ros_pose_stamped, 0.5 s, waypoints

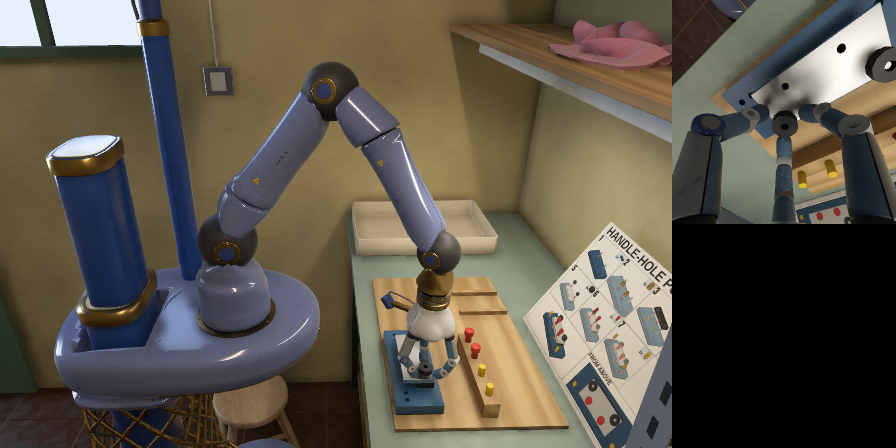R 431 -114 75, -2 -1 -100, 92 39 -2, 36, tips 0 -26 147, 22 13 147, -22 13 147. Base. Camera 229 -823 744, 4 89 -45, 100 -5 -1
pose: {position: {x: 0.4308, y: -0.1141, z: 0.0748}, orientation: {x: -0.550, y: -0.835, z: 0.010, w: 0.004}}
gripper: {position: 0.0355}
thumb: {thumb_x: 0.0000, thumb_y: -0.0260, thumb_z: 0.1465}
index: {index_x: 0.0222, index_y: 0.0130, index_z: 0.1469}
middle: {middle_x: -0.0220, middle_y: 0.0129, middle_z: 0.1471}
base: {forward: 0.0000, left: 0.0000, turn_left: 0.000}

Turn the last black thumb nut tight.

pose: {position: {x: 0.4317, y: -0.1132, z: 0.0754}, orientation: {x: 0.008, y: -1.000, z: 0.005, w: 0.007}}
gripper: {position: 0.0353}
thumb: {thumb_x: 0.0000, thumb_y: -0.0262, thumb_z: 0.1471}
index: {index_x: 0.0219, index_y: 0.0128, index_z: 0.1468}
middle: {middle_x: -0.0218, middle_y: 0.0128, middle_z: 0.1471}
